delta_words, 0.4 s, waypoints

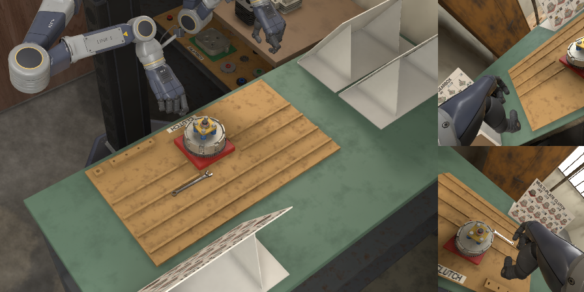R -88 1109 1071, 1 100 -2, 61 -2 -79, 25, tips 16 19 106, 16 74 108, 6 44 74, -10 40 66, -21 39 60. L 179 1101 1332, 0 100 0, -62 0 79, 24, tips 16 -20 106, 16 -74 108, 6 -44 74, -10 -40 66, -22 -39 59. Base. Camera 1303, 3 76 65, 100 -3 0

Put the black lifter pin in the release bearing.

R left 92 up 20 near 23 tipaway 1 tipleft 1t500500500i500500500m500500500r500500500l500500499 L left 1 tipaway 0 open 1t500500500i500500500m500500500r500500500l500500500 B500500500
